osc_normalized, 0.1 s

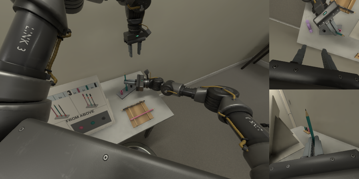R 513 179 107, -15 99 -1, 99 15 0, 6. L 623 144 255, -1 -1 -100, -71 70 0, 46. Base. Head 14 52. Camera 123 19 550, 60 15 -78, 25 -97 0

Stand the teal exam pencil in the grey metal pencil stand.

[0.000, 0.000, -0.005, 0.000, 0.000, 0.000, 1.00, 0.000, 0.000, 0.000, 0.000, 0.000, 0.000, 0.16, 0.000, 0.000, 0.000, 0.000, 0.000]
